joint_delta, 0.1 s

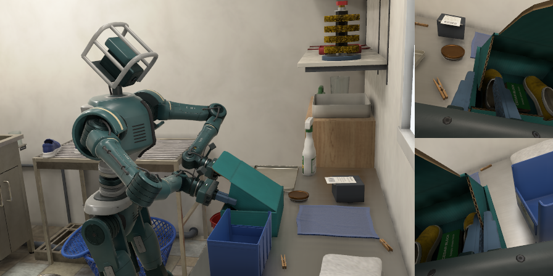R joints 63 37 -105 122 -17 -89 108, 482 -113 1001, 95 -1 -31, -4 -100 -8, 3. L joints 80 35 -126 130 -14 -94 116, 451 124 1011, 95 -3 -30, -4 -100 -2, 30. Torso joints 489. Base. Camera 805 -1575 1598, -26 94 -24, 97 25 -6

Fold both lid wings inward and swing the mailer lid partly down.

R500500500499501501500501 L483611465530326598437500 B500500500
